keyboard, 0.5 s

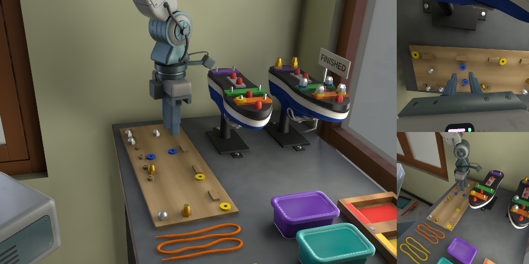R -49 392 817, 1 100 0, 45 0 -89, 28. Base. Camera 1229, 1 44 90, 100 -3 0

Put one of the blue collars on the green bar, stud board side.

> d2 f17 w3
